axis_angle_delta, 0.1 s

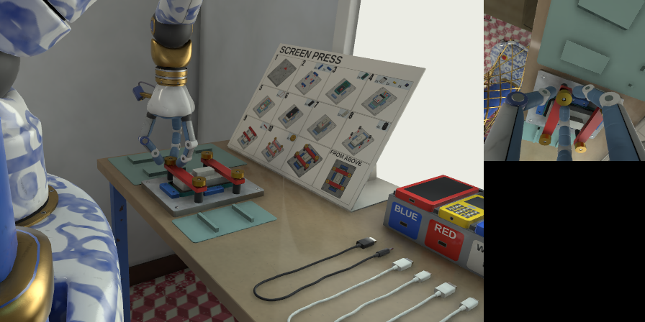R 363 -272 58, 1 0 -100, 9 -100 0, 31, tips 0 -23 146, 20 12 146, -20 12 146. Base. Camera -441 -117 359, 88 -33 -35, -33 -94 6

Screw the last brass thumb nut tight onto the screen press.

position: 0.0 0.0 0.0; rotation: 0.00 0.00 1.00 28.5; gripper: 3.1; thumb: 0.0 0.0 0.0; index: 0.0 0.0 0.0; middle: 0.0 -0.1 0.0
base: 0.0 0.0 0.0
